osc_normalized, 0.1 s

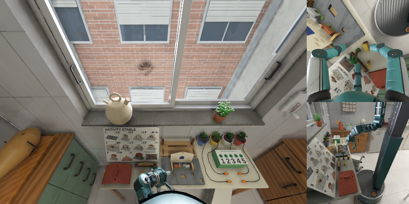R 314 82 139, 26 -4 -97, -70 68 -22, 69, tips 0 -43 152, 37 22 152, -37 21 152. Base. Head 25 43. Camera 105 35 999, 66 31 -68, 42 -91 0

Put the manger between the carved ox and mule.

[-0.053, 0.046, -0.014, -0.072, 0.046, 0.069, 0.06, 0.000, 0.000, 0.000, 0.000, 0.000, 0.000, 0.000, 0.000, 0.000, 0.000, 0.000, 0.000, 0.000, 0.000]
